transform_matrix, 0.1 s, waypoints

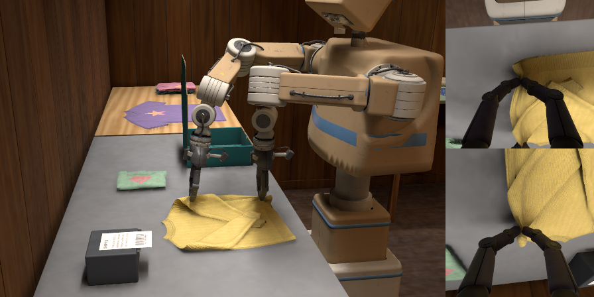R 477 -15 50, 17 13 -98, -3 99 12, 0, tips 0 -6 146, 0 11 147. L 275 -10 46, 0 -6 -100, 0 100 -6, 0, tips 0 9 146, 0 -6 147. Base. Camera 560 1295 628, -12 -94 -32, -99 13 0
right matrix: -0.986 -0.026 0.167 0.477 -0.005 0.992 0.125 -0.015 -0.169 0.122 -0.978 0.050; gripper: 0.000; thumb: 0.000 -0.006 0.146; index: 0.000 0.011 0.147
left matrix: -1.000 -0.002 0.000 0.275 -0.002 0.998 -0.060 -0.010 0.000 -0.060 -0.998 0.046; gripper: 0.000; thumb: 0.000 0.009 0.146; index: 0.000 -0.006 0.147
base: 0.000 0.000 0.000

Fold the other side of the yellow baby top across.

right matrix: -0.984 -0.018 0.176 0.477 0.001 0.994 0.109 -0.012 -0.177 0.108 -0.978 0.052; thumb: 0.000 0.008 0.139; index: 0.000 -0.013 0.136
left matrix: -1.000 -0.004 -0.002 0.275 -0.004 0.997 -0.073 -0.007 0.002 -0.073 -0.997 0.048; thumb: 0.000 -0.019 0.129; index: 0.000 0.034 0.117
base: 0.000 -0.001 0.001
